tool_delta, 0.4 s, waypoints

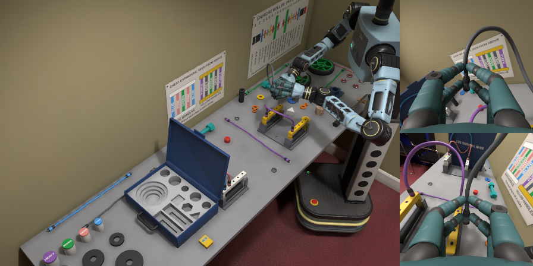R 385 1254 1631, -64 39 -66, -76 -20 62, 1, tips 18 -7 132, 19 10 132, -19 12 131, -19 -12 131. L 339 1090 1484, -94 -4 33, 28 44 85, 0, tips 19 7 132, 19 -10 132, -19 -11 131, -19 12 131. Base. Camera 1447, 0 68 73, 100 0 0

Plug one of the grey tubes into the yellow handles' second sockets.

R509492532496529514499t500529480i500460471m500462473r500537474 L406575396516492465499t500470481i500541469m500539472r500462473 B500500500
